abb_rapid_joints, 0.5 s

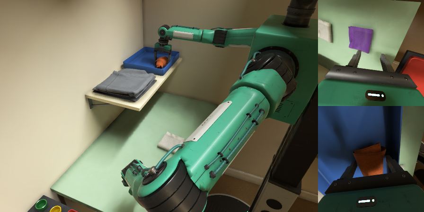R joints 70 33 -62 51 67 -89 -85, 777 -375 385, 4 2 -100, -99 -16 -4, 91. L joints 42 76 -92 103 89 -33 28, 386 404 160, 7 -37 -93, -16 91 -38, 60. Torso joints 940. Base. Camera 63 836 953, 43 -71 -56, -85 -53 2
T_ROB_R: MoveAbsJ [70.2,32.5,-62.4,50.8,67.0,-89.1,-85.4], vmax, fine, tool0;
T_ROB_R: g_MoveTo 91.1;
T_ROB_L: MoveAbsJ [42.1,75.7,-91.6,103.1,88.8,-33.1,28.0], vmax, fine, tool0;
T_ROB_L: g_MoveTo 59.7;
Set_torso [939.5];
Set_base [0.0,0.0,0.0];

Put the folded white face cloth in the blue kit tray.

T_ROB_R: MoveAbsJ [70.8,32.7,-62.2,51.1,67.1,-90.0,-85.3], vmax, fine, tool0;
T_ROB_R: g_MoveTo 95.6;
